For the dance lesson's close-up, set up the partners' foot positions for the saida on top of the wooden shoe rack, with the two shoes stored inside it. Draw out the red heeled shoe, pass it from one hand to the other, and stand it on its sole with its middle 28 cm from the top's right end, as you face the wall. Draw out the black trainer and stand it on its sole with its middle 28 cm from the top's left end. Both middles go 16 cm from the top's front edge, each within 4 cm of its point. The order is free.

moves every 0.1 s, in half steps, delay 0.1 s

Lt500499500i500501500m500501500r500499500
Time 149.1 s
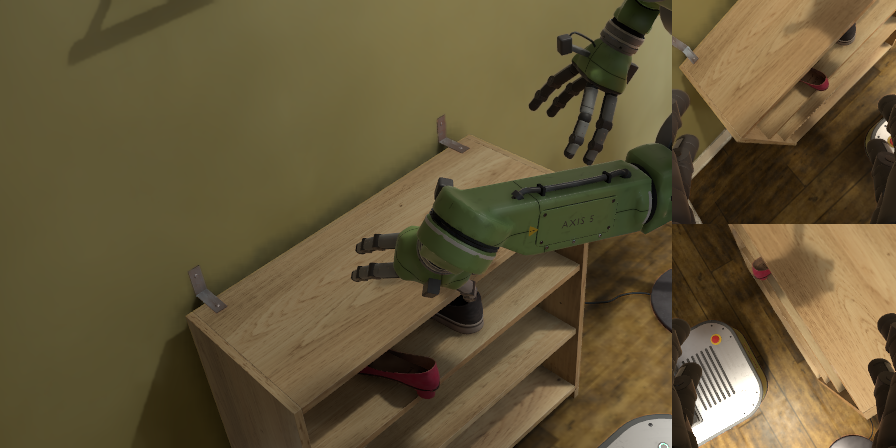C538 R568684524447584491484501599126t518426647i518574647m482574647r482426647e647635468 L504681447480576562595531492126t518574647i518426647m482426647r482574647e588638435

R484512499502500504500t500506500i500495500m500495500r500505500 L492514521504498498500t500494500i500506500m500506500r500494500
R456530500507502510500t500510500 L481534553512496497500t500488500i500512500m500512500r500488500
R440544499510504517500t500504500i500496500m500496500r500504500 L475550574515496495500t500489500i500511500m500511500r500489500
R439550497512506521500t500502500i500496500m500496500r500504500 L472554581515494495500t500491500i500511500m500511500r500489500
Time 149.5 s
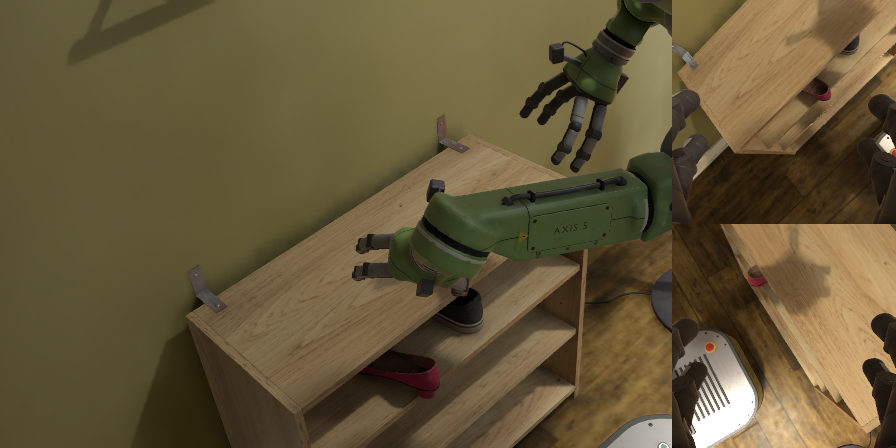C538 R560689524442581494485496599119t518434647i518568647m482568647r482432647e647637470 L501687457481572567596529496109t518563647i518437647m482437647r482563647e588640430

R448548493513508523500t500501500i500496500m500496500r500504500 L474556582516494497500t500494500i500504500m500504500r500496500
R461544492512510525500 L480554584516492497500t500496500i500504500m500504500r500496500
R478540490510512526500t500501501i500496501m500496501r500504501 L484554585516492497500t500502501i500507501m500507501r500493501
R494534492508514527500t500510502i500483503m500483503r500517503 L489552586515490500500t500491501i500524500m500524500r500476500
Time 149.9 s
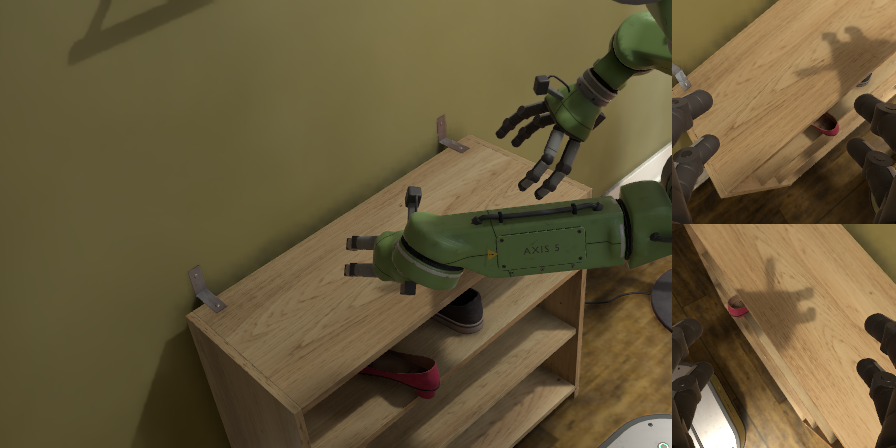C538 R552697524431572503491487599114t518435647i518564647m482564647r482436647e650640470 L496697472480566572596526503098t518557647i518443647m482443647r482557647e585643423

R506526493505516526500t500501500i500498500m500498500r500502500 L496552586516490501500t500499499i500500499m500500499r500500499
R514522491505518526500t500507501i500489501m500489501r500511501 L504550589516488501500t500492500i500506500m500506500r500494500
R516518492505518524500t500496499i500509498m500509498r500491498 L513548589515484500500t500503499i500488499m500488499r500512499
R518516492505520524500t500496498i500508498m500508498r500492498 L523546588516482501500
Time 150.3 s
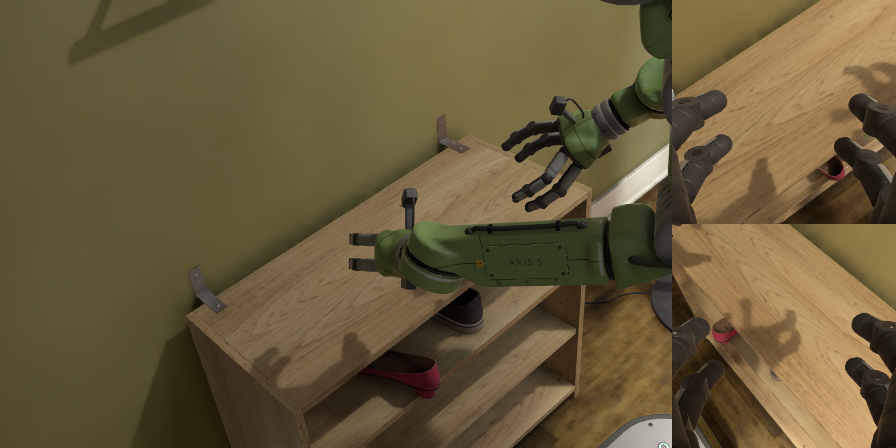C538 R553702522420558515506483598097t518441648i518554649m482554649r482446649e656641465 L495707491475558578596525513083t518552647i518453647m482453647r482547647e580646416

R519510493502524523500t500495498 L544542581519478502500t500504499
R519506493498528521500 L566534566521472502500
R517500494496530520500 L577516533522466496500i500499500m500499500
R517498494493532519500 L574494492527462492500
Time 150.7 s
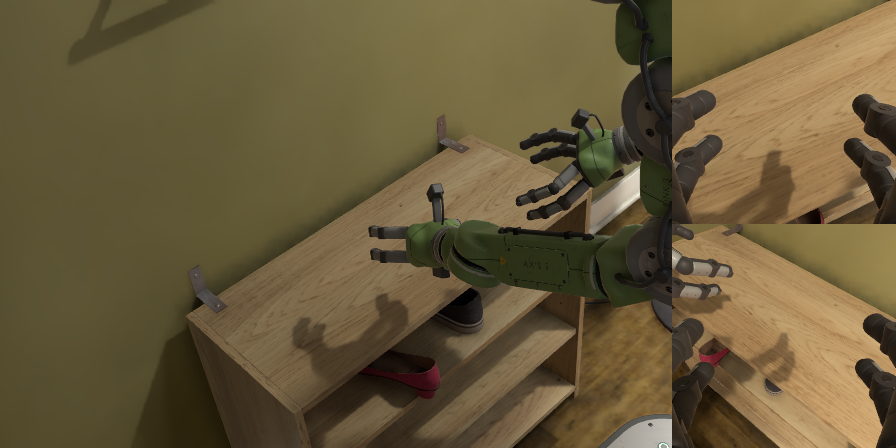C538 R556704521416545529525485596112t518436647i518564647m482564647r482436647e663640463 L505715506461548579592522532095t518555646i518444647m482444647r482556647e573647407

R516492497491534518500 L556466459525460486500
R514486498489536518500 L535446438517460483500
R509476500489536514500 L520434429509460481500
R505472502492534506500 L512426431501462478500
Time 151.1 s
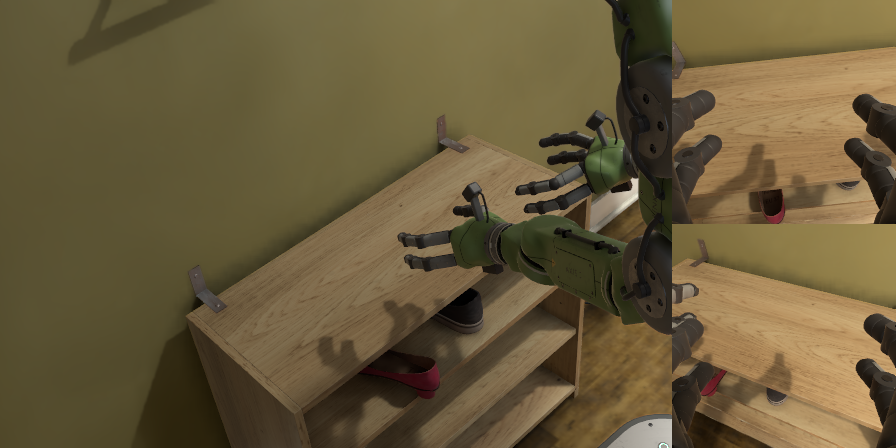C538 R560702521420537547549497587112t518436646i518564647m482564647r482436647e672639470 L515708497443542571580507560096t518556646i518444647m482444647r482556646e567641392

R501478502494524501500 L508442450498472481500
R501490502497512499500 L503472479498486492500
hold
hold
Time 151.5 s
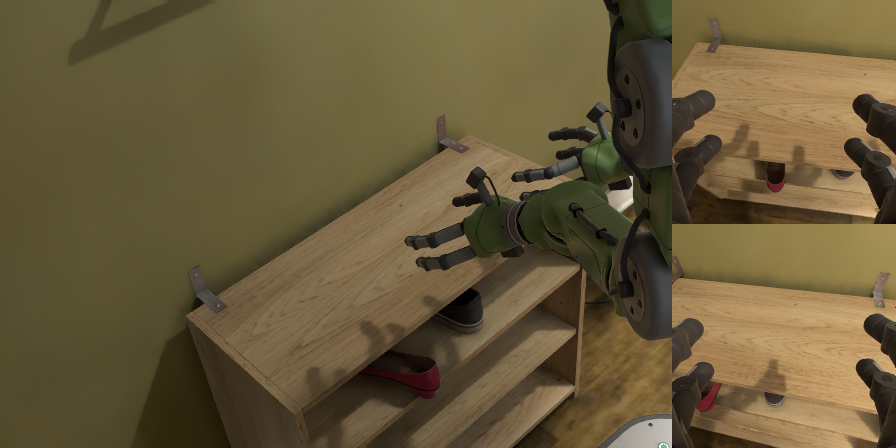C538 R560698522427539556561500579112t518436646i518564647m482564647r482436647e673637480 L516698488437548561570500572096t518556646i518444647m482444647r482556646e561633382

R500500500 L500498500500500500500
R500502500 L500500500
R500508500e496504502 L500508500e499514498
R500516500e498512501 L500516500e499522498
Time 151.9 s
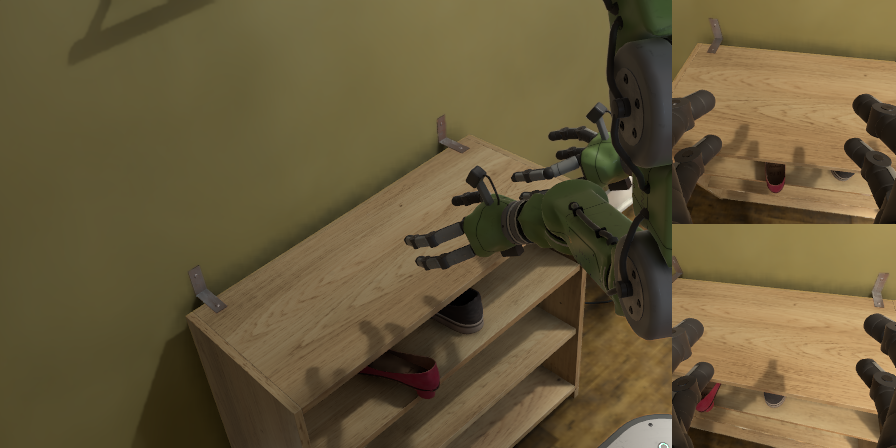C538 R560699522427538556561500579112t518436646i518564647m482564647r482436647e673637480 L516699488437548561570500572096t518556646i518444647m482444647r482556646e561634382

R500524500e500524500 L501522502e499528498
R498530501e500532500 L500530500e500532500
R498538501e500538500 L500540500e500538500
R500544500e498542501 L500546500e501542502
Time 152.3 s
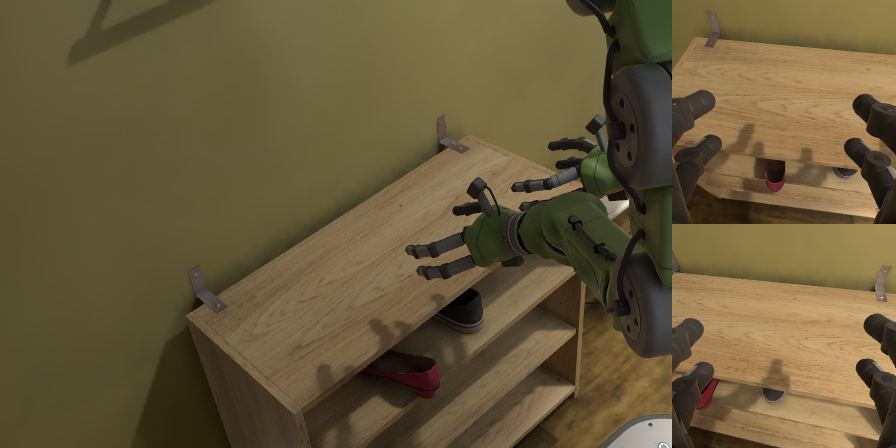C538 R560704522427538556561500579112t518436646i518564647m482564647r482436647e673641480 L516704488437548561570500572096t518556646i518444647m482444647r482556646e561638381

R500552500e496546502 L500552500e499546503
R500552500e498548501 L500552500e499546503
R500550500e500548500 L500548500e501548502
R500546500e500546500 L500546500e500548500
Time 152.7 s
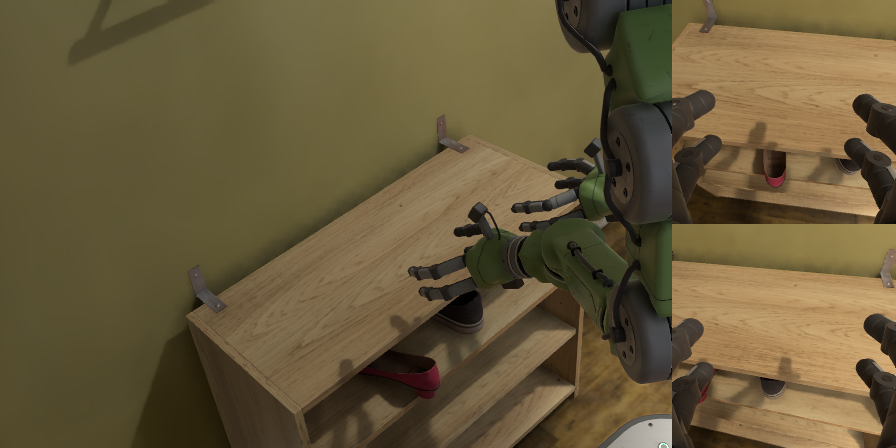C538 R560715522427538556561500579112t518436646i518564647m482564647r482436647e672651481 L516715488437548561570500572096t518556646i518444647m482444647r482556646e561648382

R500544500e500546500 L500546500e500546500
R500544500e500544500 L500544500e500544500
R500544500e500544500 L500542500e500544500
R500546500e500546500 L500544500e500546500
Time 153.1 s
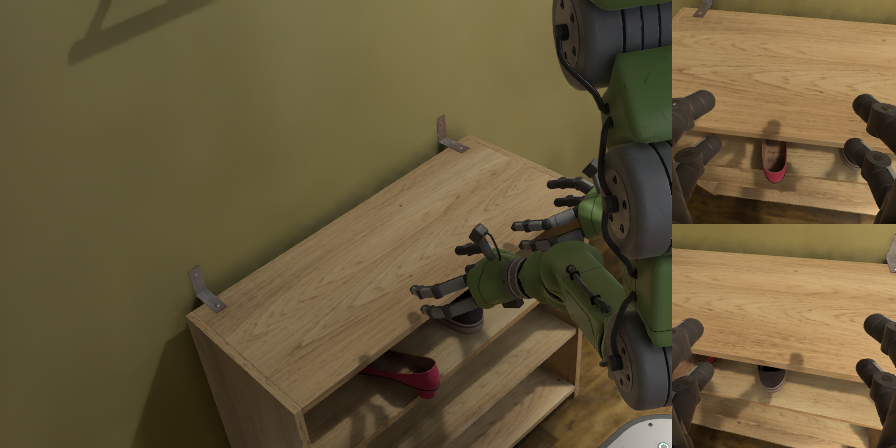C538 R560724522427538556561500579112t518436646i518564647m482564647r482436647e672660481 L516724488437548561570500572096t518556646i518444647m482444647r482556646e561657382

R500546500e500546500 L500546500e500546500
R500542500e502544499 L500544500e500546500
R501544502e500544500 L500544500e500546500
R501546502e500546500 L501546502e501546502
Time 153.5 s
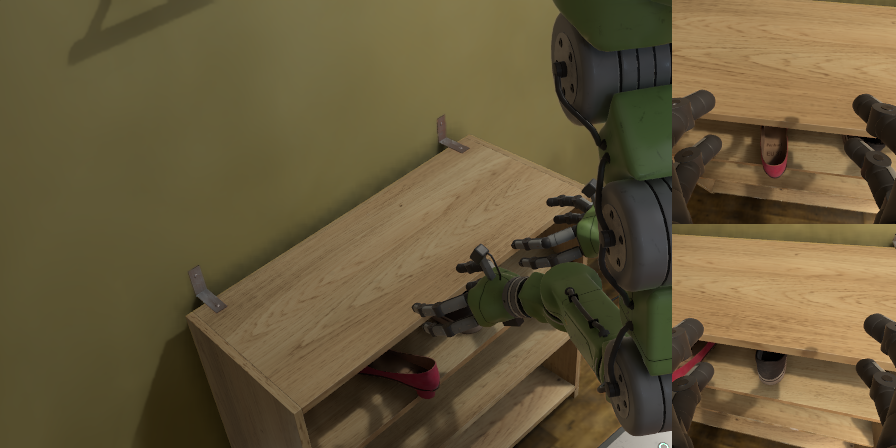C538 R560734522427538556561500579112t518436646i518564647m482564647r482436647e672670481 L516734488437548561570500572096t518556646i518444647m482444647r482556646e561667382

R500546500e500546500 L501544502e500546500
R500544500e501546502 L500544500e500546500
R500546500e501546502 L500546500e500546500
R500548500e500546500 L500548500e501546502
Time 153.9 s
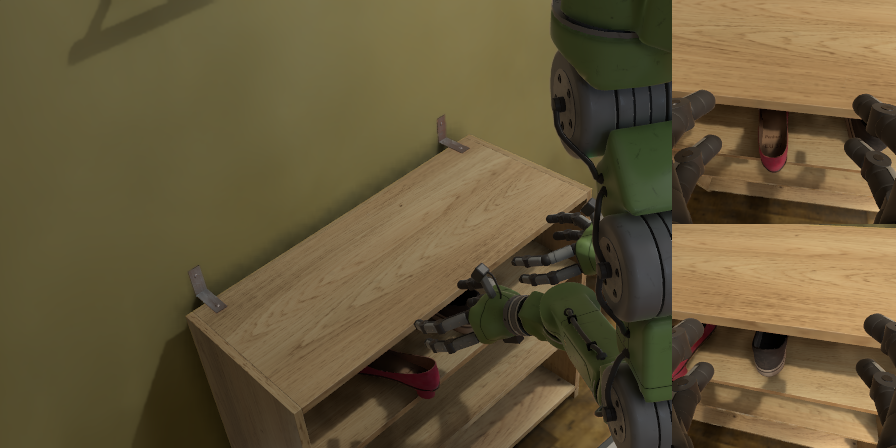C538 R560744522427538556561500579112t518436646i518564647m482564647r482436647e672679480 L516744488437548561570500572096t518556646i518444647m482444647r482556646e560677382

R500544500e500544500 L500544500e500544500
R500542500e500544500 L500542500e500544500
R500544500e500544500 L500544500e500544500
R500544500e500544500 L500544500e500544500
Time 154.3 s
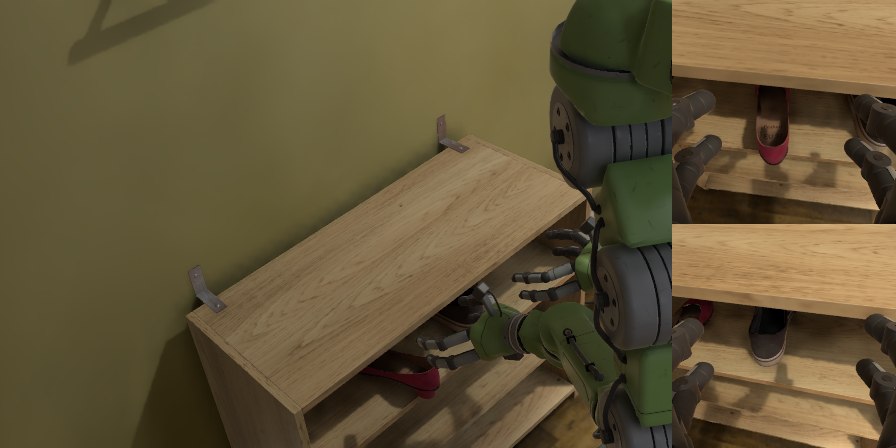C538 R560754522427538556561500579112t518436646i518564647m482564647r482436647e672691480 L516754488437548561570500572096t518556646i518444647m482444647r482556646e560688382

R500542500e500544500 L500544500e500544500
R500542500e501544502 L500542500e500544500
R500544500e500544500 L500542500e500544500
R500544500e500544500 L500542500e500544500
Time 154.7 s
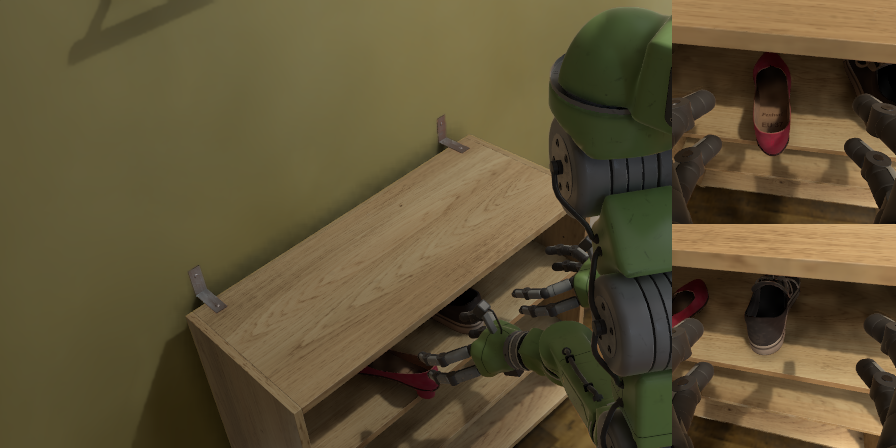C538 R560762522427538556561500579112t518436646i518564647m482564647r482436647e672698480 L516762488437548561570500572096t518556646i518444647m482444647r482556646e560695382

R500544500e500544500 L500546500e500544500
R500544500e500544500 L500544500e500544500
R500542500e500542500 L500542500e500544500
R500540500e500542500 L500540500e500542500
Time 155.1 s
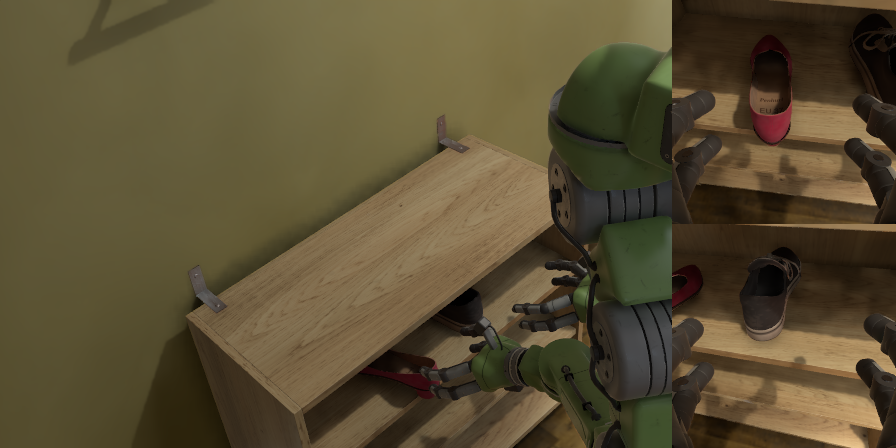C538 R560771522427538556561500579112t518436646i518564647m482564647r482436647e672707480 L516771488437548561570500572096t518556646i518444647m482444647r482556646e560704382

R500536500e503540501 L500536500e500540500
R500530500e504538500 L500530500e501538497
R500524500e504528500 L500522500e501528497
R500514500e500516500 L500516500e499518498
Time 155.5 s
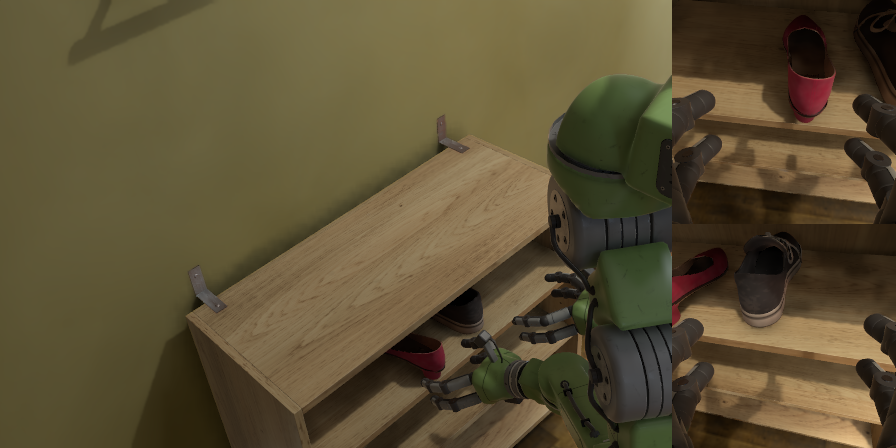C538 R560779522427538556561500579112t518436646i518564647m482564647r482436647e673716480 L516778488437548561570500572096t518556646i518444647m482444647r482556646e560713382

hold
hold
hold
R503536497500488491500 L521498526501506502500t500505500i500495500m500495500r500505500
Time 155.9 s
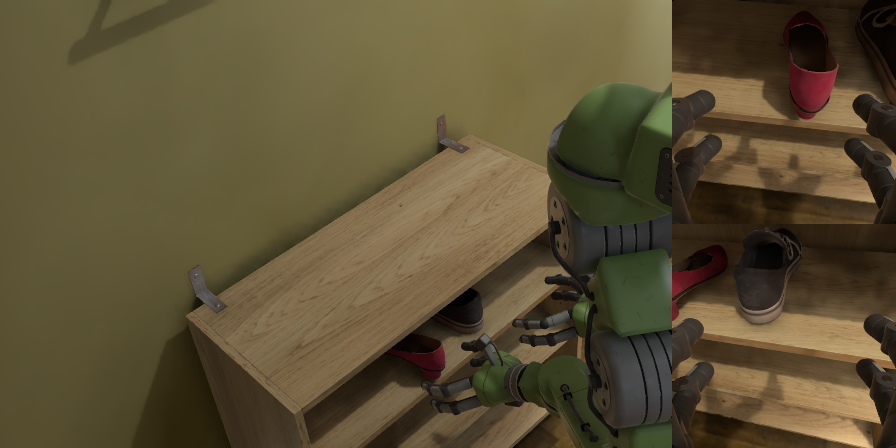C538 R560780522427538556561500579112t518436646i518564647m482564647r482436647e673718480 L516780488437548561570500572096t518556646i518444647m482444647r482556646e560715381

R505570491500476485500 L543496551503510503500t500509500i500491500m500491500r500509500
R503584488494470483500 L556494564503512503500
R498582486491468485500 L555496562503512503500
R491578486487468491500 L554498565503510503500
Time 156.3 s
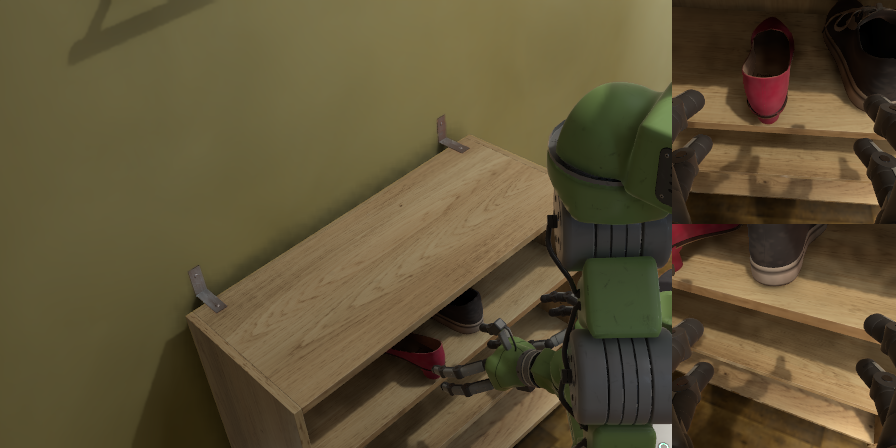C538 R560793519423547543547496588112t518436646i518564647m482564647r482436647e670720474 L525779498440546566574500567112t518564646i518436647m482436647r482564647e553718386

R487572491485468496500 L550504565503510503500
R496562500487466500500 L544512570503510503500
R512546512490466502500 L534518573503508503500
R539514526498468505500 L526522574503508503500
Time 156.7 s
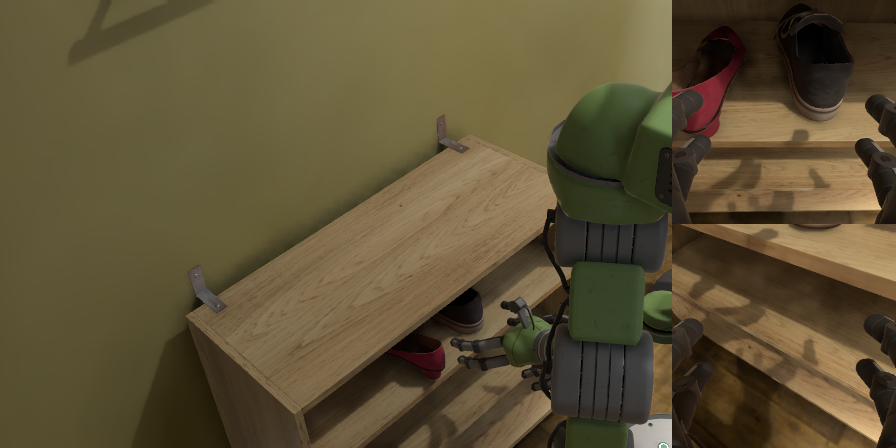C538 R559807518416551520525503597112t518436646i518564647m482564647r482436647e658726467 L535780513444542571579500562113t518565646i518435647m482435647r482565647e550723398

R559482541503472505500 L519522570503508501500
R561460556507476506500 L512516545
R548454566508480503500
R529466548505486502500 L500502500
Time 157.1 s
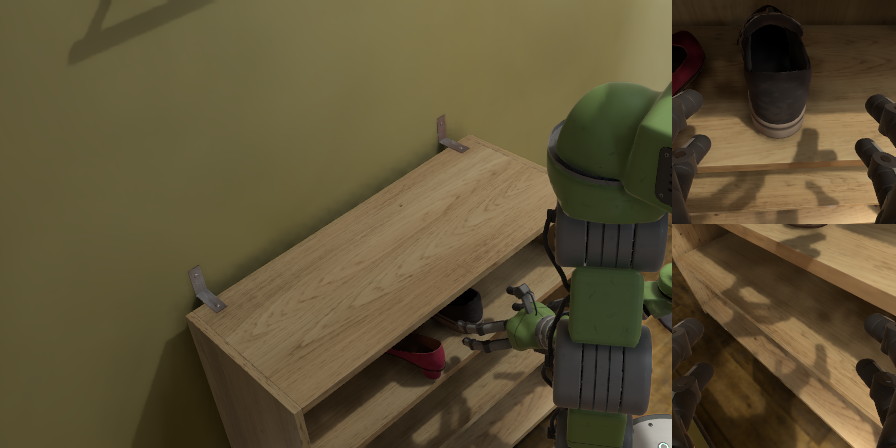C538 R569803527412547505507502600112t518436646i518564647m482564647r482436647e642728463 L538784525446540574581500559113t518565646i518435647m482435647r482565647e554727410

R512486521502494499500
hold
hold
L490504511503490503500t500497500i500502500m500502500r500498500
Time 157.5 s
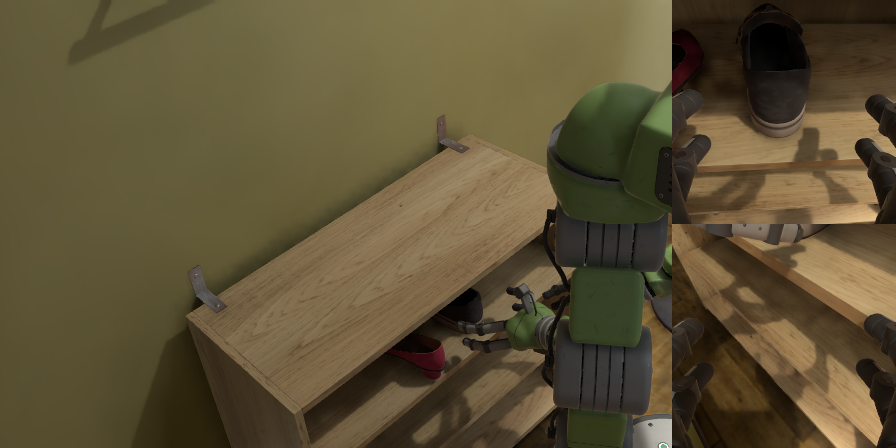C538 R572800531412547502503500600112t518436646i518564647m482564647r482436647e639728466 L538784525446541574581500559113t518565646i518435647m482435647r482565647e554727410

L479508525507480506500t500494500i500505500m500505500r500495500
L472510535508476507500r500495500
L468510537508476507500i500505500m500505500r500495500
L468510537508480507500i500505500m500505500r500495500
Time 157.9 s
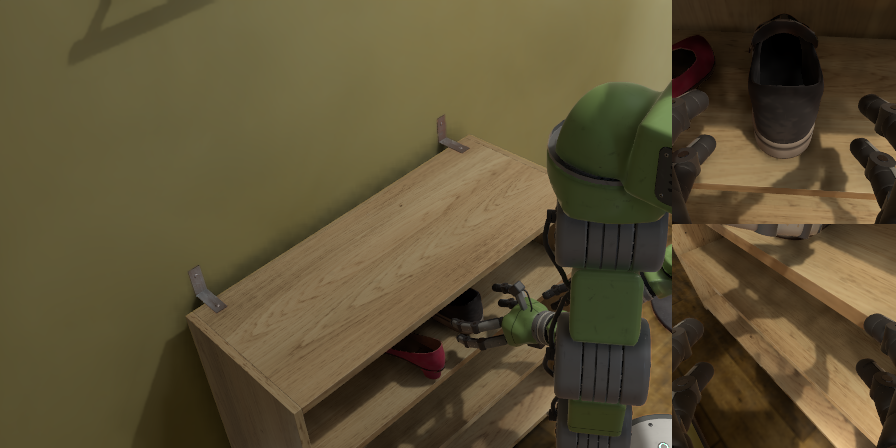C538 R572800531412547502503500600112t518436646i518564647m482564647r482436647e639728466 L533785530435535568572500569104t518559646i518440647m482440647r482560647e556729419

L471510533506484508500t500498500i500505500m500505500r500495500
L475510527505488506500t500498500i500505500m500505500r500495500
L481506520504492505500t500497500i500505500m500505500r500495500
L490504511t500497500i500505500m500505500r500495500
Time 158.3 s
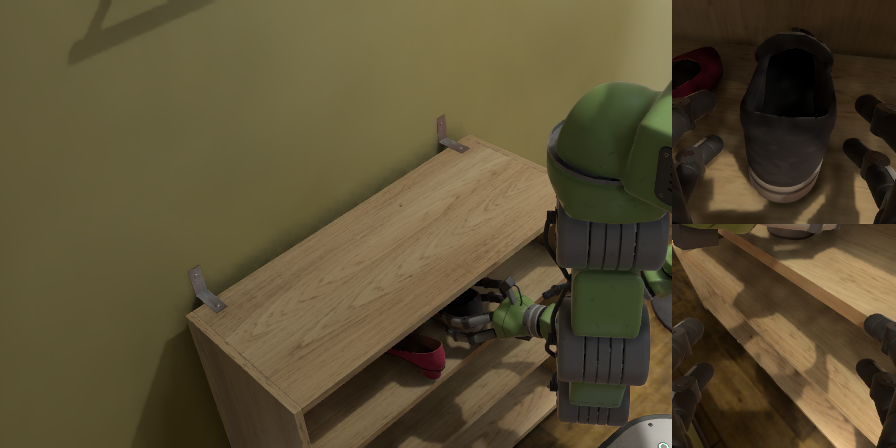C538 R572800531412547502503500600112t518436646i518564647m482564647r482436647e639728466 L527787536427528562565500576095t518557646i518446647m482446647r482554646e559729432

Lt500496500i500505500m500505500r500495500
L500498500t500496500i500505500m500505500r500495500
Lt500496500i500505500m500505500r500495500
Lt500496500i500505500m500505500r500495500
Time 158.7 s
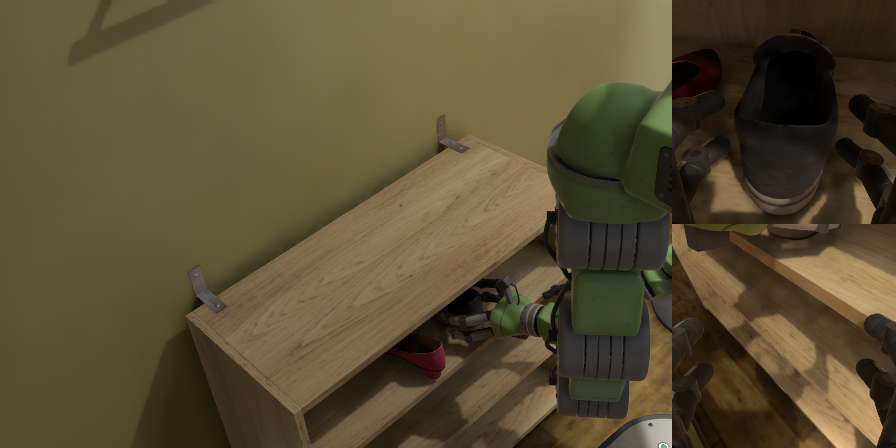C538 R572800531412547502503500600112t518436646i518564647m482564647r482436647e639728466 L526788537426528561564500577085t518552646i518452647m482452647r482548646e560729435

Lt500496500i500505500m500505500r500495500
Lt500496500i500505500m500505500r500495500
Lt500496500i500505500m500505500r500495500
Lt500496500i500505500m500505500r500495500
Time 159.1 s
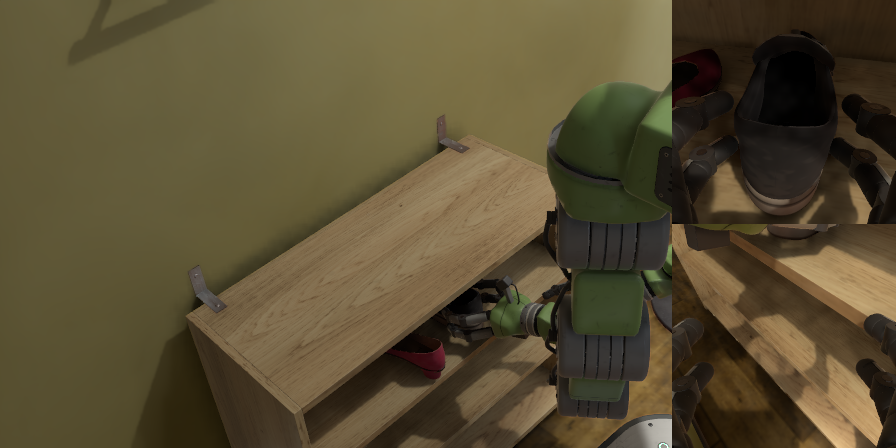C538 R572800531412547502503500600112t518436646i518564647m482564647r482436647e639728466 L526788537426528561564500577074t518547646i518458646m482458646r482542646e560729435

Lt500496500i500505500m500505500r500495500
Lt500495500i500505500m500505500r500495500
Lt500495500i500505500m500505500r500495500
Lt500500501i500505500m500501500r500495500
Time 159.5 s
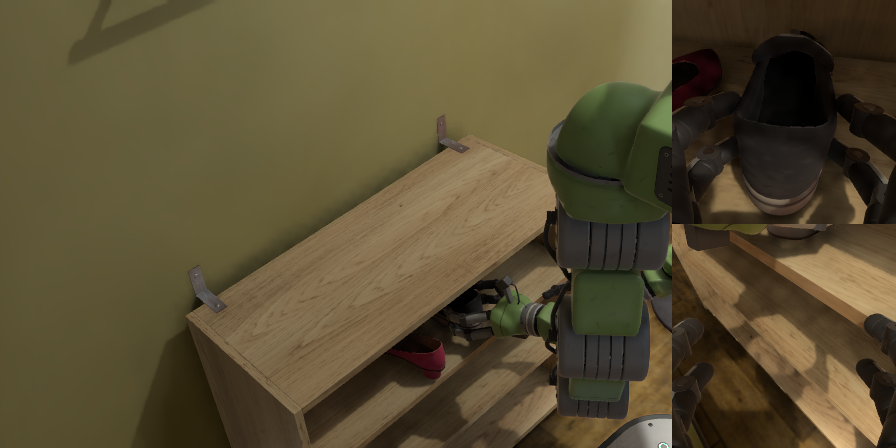C538 R572800531412547502503500600112t518436646i518564647m482564647r482436647e639728466 L526788537426528561564500577063t518543646i518463647m482463647r482537646e560729435

Lt500501500i500505500r500499500
Li500505500r500501500
Lt500489498i500514497m500515497r500485497
Lt500477496i500529491m500531492r500469491
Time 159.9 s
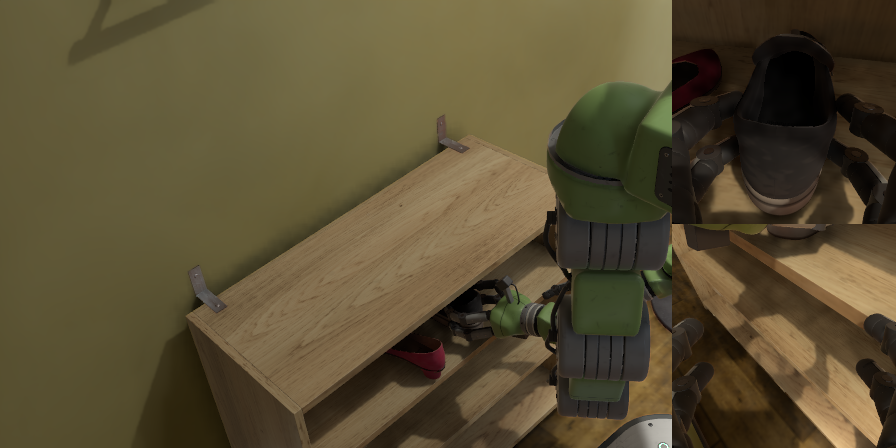C538 R572800531412547502503500600112t518436646i518564647m482564647r482436647e639728466 L526788537426528561564500577060t518543646i518467647m482463647r482536647e560729435

Lt500468492i500540483m500541485r500457484
Li500540483r500460484
Lr500462485
L498500496t500473493i500537484m500535486
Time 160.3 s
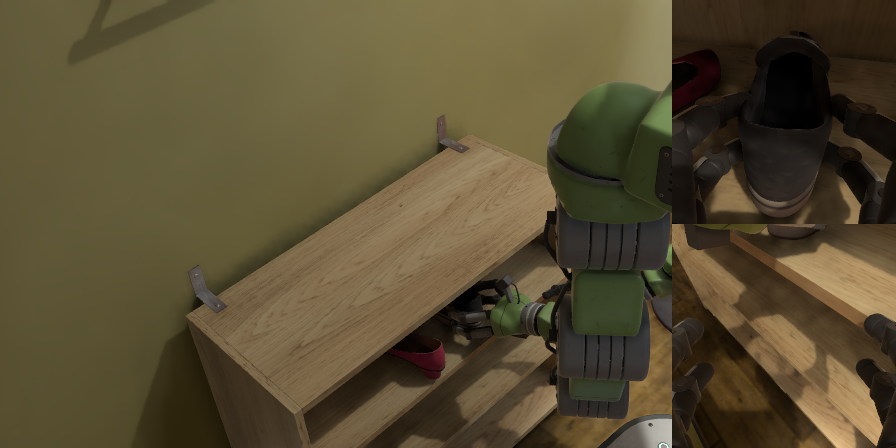C538 R572800531412547502503500600112t518436646i518564647m482564647r482436647e639728466 L526787538426528561564500577049t518537646i518472645m482470645r482530646e560729435

L502496490501506502500i500535485m500533487
L505490482501516502500
L508482474499526503500
L509472472499534503500
